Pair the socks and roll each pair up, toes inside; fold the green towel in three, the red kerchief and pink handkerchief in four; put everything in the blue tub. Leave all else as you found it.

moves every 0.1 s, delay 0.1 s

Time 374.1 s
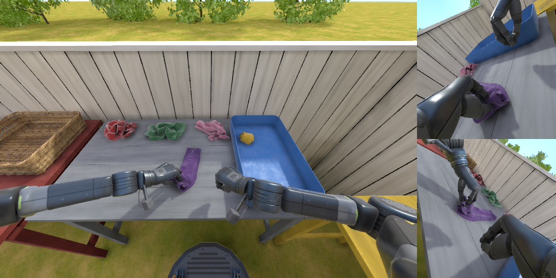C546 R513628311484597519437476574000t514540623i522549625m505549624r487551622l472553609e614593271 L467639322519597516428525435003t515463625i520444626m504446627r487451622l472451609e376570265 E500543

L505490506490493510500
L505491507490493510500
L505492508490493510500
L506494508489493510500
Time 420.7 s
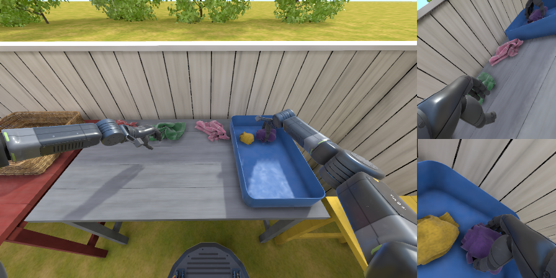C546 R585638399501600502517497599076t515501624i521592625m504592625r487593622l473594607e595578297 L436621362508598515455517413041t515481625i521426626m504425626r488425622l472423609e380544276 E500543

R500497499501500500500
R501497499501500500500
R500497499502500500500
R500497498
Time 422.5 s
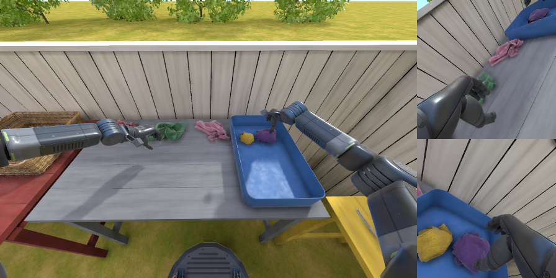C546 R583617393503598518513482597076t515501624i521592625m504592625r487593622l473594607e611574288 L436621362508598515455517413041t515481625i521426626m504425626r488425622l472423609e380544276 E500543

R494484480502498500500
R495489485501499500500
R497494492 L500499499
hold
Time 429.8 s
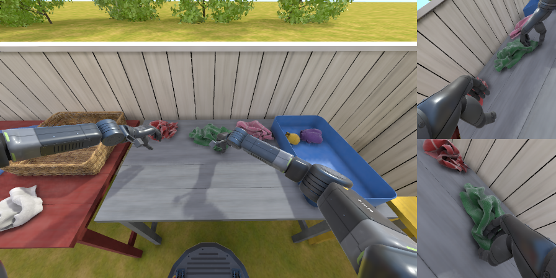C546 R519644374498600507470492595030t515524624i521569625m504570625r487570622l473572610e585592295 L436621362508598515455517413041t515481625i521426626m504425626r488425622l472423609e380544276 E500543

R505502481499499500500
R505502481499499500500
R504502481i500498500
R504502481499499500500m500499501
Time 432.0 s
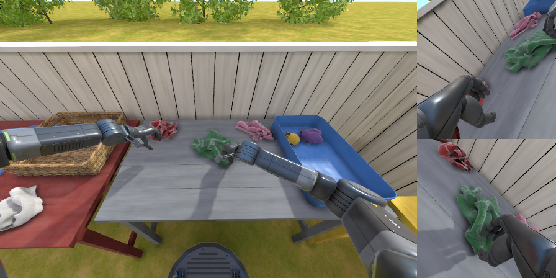C546 R525638352499600506476494597030t515524624i522568625m504570625r487571622l473573610e600594285 L436621362508598515455517413041t515481625i521426626m504425626r488425622l472423609e380544276 E500543

R521489520499515500500i499502500
R523491522499515500500
R522492522500515500500
R520494521500515500500e494494509
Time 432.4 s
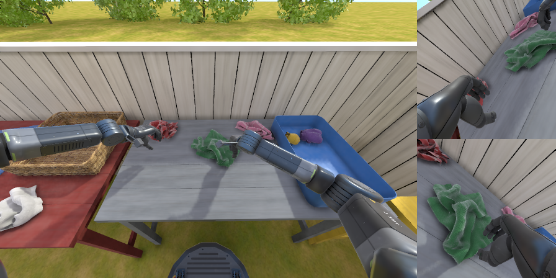C546 R533633361500600504497496600032t515524624i521570625m504570625r487571622l473573610e598593287 L436621362508598515455517413041t515481625i521426626m504425626r488425622l472423609e380544276 E500543

R517496519500515500500
R513497517500516500500
R510500514500516500500
R508501513500516499500
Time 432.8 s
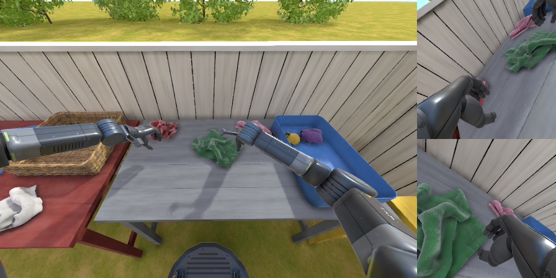C546 R540632369500600503520497598032t515524624i521570625m504570625r487571622l473573610e595591290 L436621362508598515455517413041t515481625i521426626m504425626r488425622l472423609e380544276 E500543

R507503512500516499500
R505505510501515500500
R504505507501512500500
R502504505500509500500
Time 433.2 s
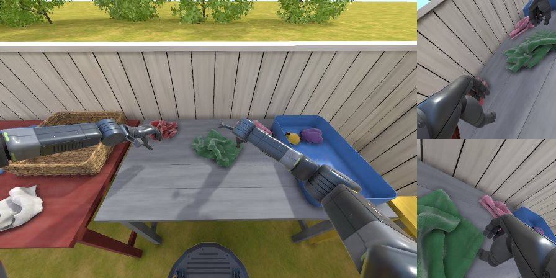C546 R543633374501600503542497591032t515524624i521571625m504570625r487571622l473573610e588591294 L436621362508598515455517413041t515481625i521426626m504425626r488425622l472423609e380544276 E500543

hold
hold
R502499499
hold
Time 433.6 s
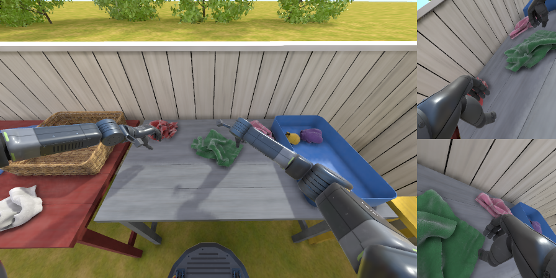C546 R543634376502600503549497587032t515524624i521571625m504570625r487571622l473573610e585592295 L436621362508598515455517413041t515481625i521426626m504425626r488425622l472423609e380544276 E500543

hold
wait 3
R502499500
hold
R501499499
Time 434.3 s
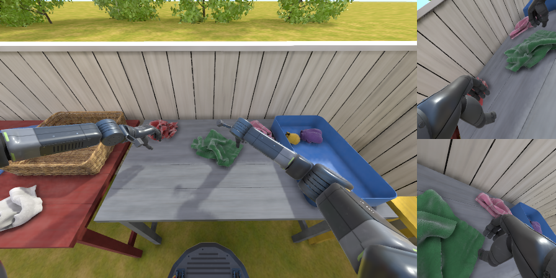C546 R543635376502600503549497587032t515524624i521571625m504570625r487571622l473573610e585592295 L436621362508598515455517413041t515481625i521426626m504425626r488425622l472423609e380544276 E500543

hold
R501501500t500501500r500499500l500499500
R502503502500501500500t501505499i500498500m500499500
R502506503t500501500i500501500m500501500
R502510504501501500500t501505499i500498500m500499500
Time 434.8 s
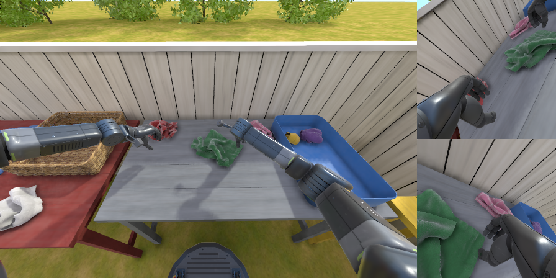C546 R543635377502600503549497587031t515524624i521570625m504570625r487570622l473573610e585592295 L436621362508598515455517413041t515481625i521426626m504425626r488425622l472423609e380544276 E500543

R502513504501501500500t500498501i500500501
R501514502500501500500t500502500i500499500m500499500
R501512500500501500500t500497501
R501509499
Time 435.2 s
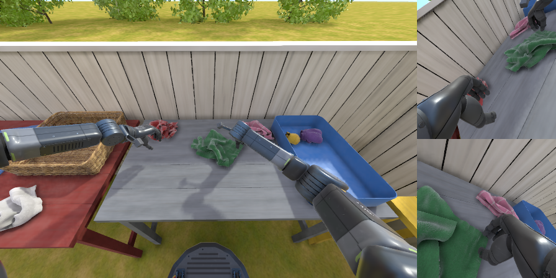C546 R544641378502600503551496586028t515526624i521570626m504569625r487570622l473572610e583594295 L436621362508598515455517413041t515481625i521426626m504425626r488425622l472423609e380544276 E500543

R501505499
hold
hold
hold
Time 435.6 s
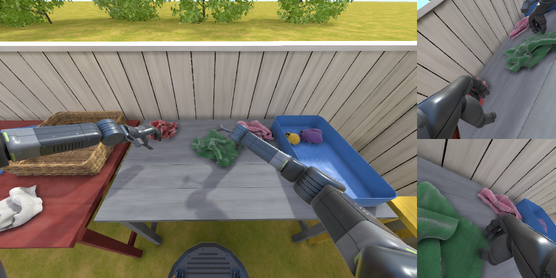C546 R544644378502600503551496586030t515525624i521569625m504569625r487570622l473572610e582595294 L436621362508598515455517413041t515481625i521426626m504425626r488425622l472423609e380544276 E500543

hold
R501500499
R501501499
R501503499
R501503499
R501503499
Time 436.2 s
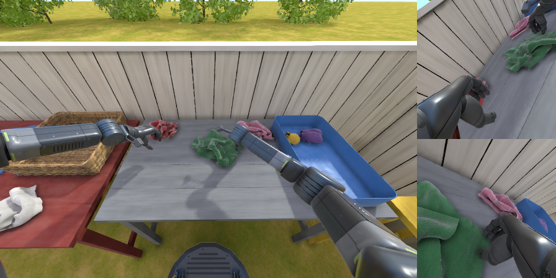C546 R544644379502600503551496586030t515525624i521569625m504569625r487570622l473572610e582595294 L436621362508598515455517413041t515481625i521426626m504425626r488425622l472423609e380544276 E500543

R501504499
Rt500499500
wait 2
Rt500502500i500498500m500497500r500496500l500497500
Rt500504500i500496500m500496500r500494500l500495500
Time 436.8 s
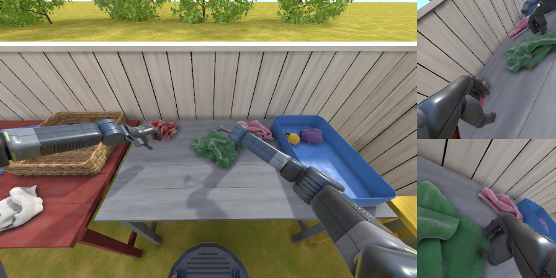C546 R544644379502600503551496586030t515524624i521569625m504569625r487570622l473572610e582595294 L436621363508598515455517412041t515481625i521426626m504425626r488425622l472423609e381544276 E500543

Rm500496500
Rt501504500i500496500m500496500r500494500l500495500
Rt501504500i500496500m500496500r500494500l500494500
Rt501504500m500496500r500494500l500494500
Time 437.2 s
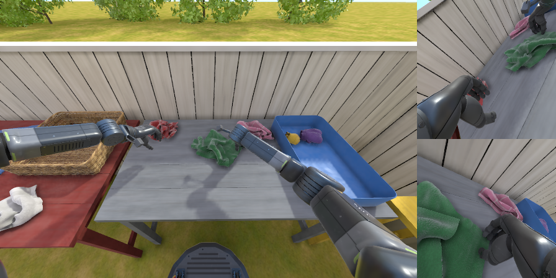C546 R544644379502600503551496586024t514526624i521565625m504565625r487563622l472567610e582595294 L436621363508598515455517413041t515481625i521426626m504425626r488425622l472423609e381544276 E500543

Rt501505500i501496500m500496500r500494500l500494499
Rt501505500i501496500m500496500r500494500l500494499
Rt501505500i500496500m500496500r500494500l500494500
R502503499t501506500i500496500m500496500r500494500
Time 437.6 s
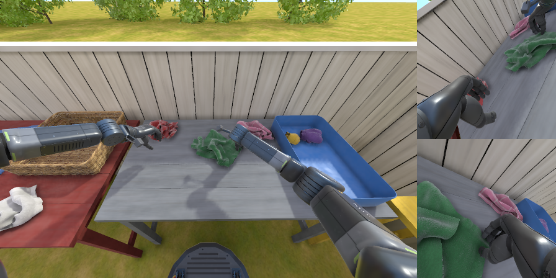C546 R544644379502600503551496586017t514529624i521561625m504560625r487556622l472559609e582595294 L436621363508598515455517413041t515481625i521426626m504425626r488425622l472423609e381544276 E500543

Rt500506500i500495500m500495500r500494499l500495500
Rt500506500i500495500m500495500r500495499l500494500
Ri500495500m500495500l500494500
Rt500501500i500494500m500495500
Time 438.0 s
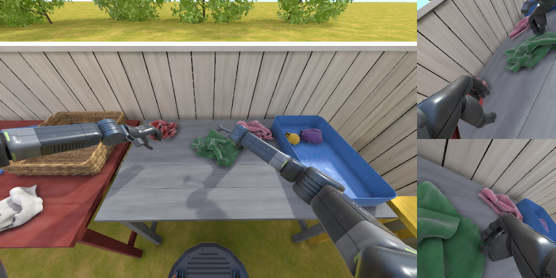C546 R544644379502600503551496586008t515533625i521556626m504555625r487548621l472553609e582595294 L436621363508598515455517413041t515481625i521426626m504425626r488425622l472423609e381544276 E500543

R502503498i500493499m500495500
Ri500492498m500494499
Rt501512497i499494498m500498499
R501503498t502525491i498488495m501495497
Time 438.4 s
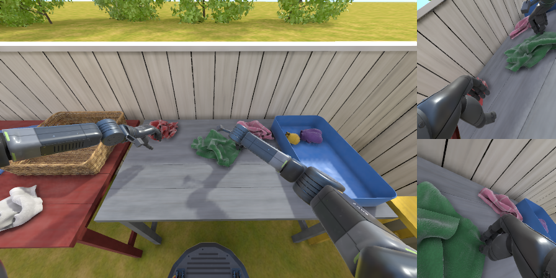C546 R544644379502600504551496586003t515532625i522551626m504550626r487547621l472549609e582595294 L436621362508598515455517413041t515481625i521426626m504425626r488425622l472423609e381544276 E500543

Rt504537484i497482492m501492495
Rt505537481i498480490m501490494
Rt505536482
Ri496479490
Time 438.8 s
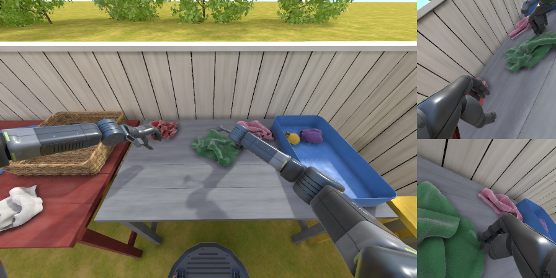C546 R544644379502600504551496586000t515539624i522552626m504551625r487547621l472549609e582595294 L436621362508598515455517413041t515481625i521426626m504425626r488425622l472423609e380544276 E500543

hold
R502501498 Lt500496500i500504500m500504500r500504500l500502500
R503496497499499500500 L503498500t500495499i500503499m500502499l500504500
R504490494499496500500 L507497500t501487498i500507499m500504499
R505485489500492500500 L514497501500502500500t500497500i500502500m500502500
R505483483500489500500 L521497503499503501500t500493499i500505500m500503500
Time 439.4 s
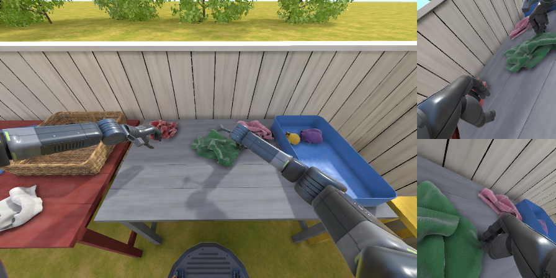C546 R544643378502600503549497587000t515539624i522552626m504551626r487547621l472549609e583594294 L437620362508598515455517412031t515475624i521430625m504428625r488429622l472426609e381544276 E500543

R504486478500488500500 L526497505498504501500t499505501i500498501m500500501
R502490475500488500500 L529497505498505501500i500498500
R501494475500489500500 L530497506499505501500m500499500
R501496475499489500500 L530497506499504501500e520497520
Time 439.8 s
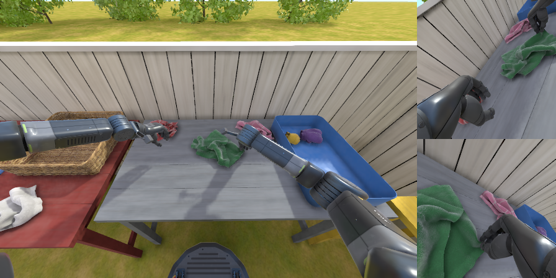C546 R546637370502600504534496594000t515539624i522552626m504551626r487547621l472549609e594594289 L447620365508599513450515415029t515474624i521431626m504430626r488429622l472427609e386543283 E500543

R501497475499489500500e521497487 L530498506499504501500e521495519
R501497475500489500500 L530498506499504501500
R500496477500490501500 L530498505499504501500
R499499476499490501500 L530500504499504501500
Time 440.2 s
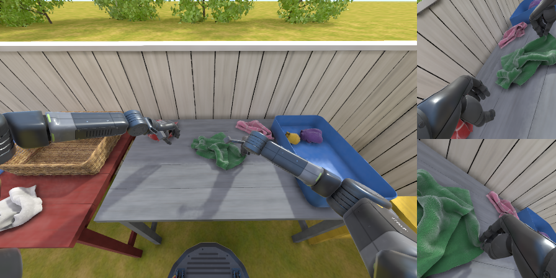C546 R546636359501600504518496598000t515539624i522552626m504551626r487547621l472549609e602594283 L459619368507599511444513418032t515476624i521430625m504429625r488429622l472427609e394541290 E500543

R499498477500490500500 L530500505499504501500
R498498477500490500500 L529500505499503501500
R496498477500490500500 L529501505499503501500e524502515
R495499477500491500500 L529502504499504501500e524503514
